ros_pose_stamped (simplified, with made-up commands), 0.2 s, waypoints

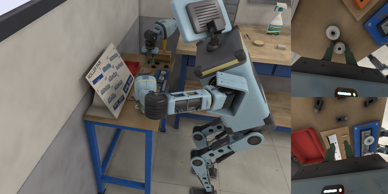R 527 -298 71, 1 1 -100, -100 -1 -1, 29. L 471 145 19, 0 0 -100, -86 -50 0, 35. Base. Camera 243 1217 951, 16 -78 -61, -98 -21 1
right_pose: {position: {x: 0.5270, y: -0.2984, z: 0.0705}, orientation: {x: -0.709, y: 0.705, z: -0.001, w: 0.007}}
right_gripper: {position: 0.0292}
left_pose: {position: {x: 0.4707, y: 0.1450, z: 0.0190}, orientation: {x: 0.867, y: -0.499, z: -0.001, w: 0.001}}
left_gripper: {position: 0.0351}
base: {forward: 0.0000, left: 0.0000, turn_left: 0.000}

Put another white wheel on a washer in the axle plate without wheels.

right_pose: {position: {x: 0.5268, y: -0.2985, z: 0.0701}, orientation: {x: -0.709, y: 0.705, z: -0.001, w: 0.007}}
left_pose: {position: {x: 0.4708, y: 0.1450, z: 0.0440}, orientation: {x: 0.867, y: -0.499, z: 0.000, w: 0.001}}
left_gripper: {position: 0.0327}
base: {forward: 0.0001, left: -0.0002, turn_left: 0.000}
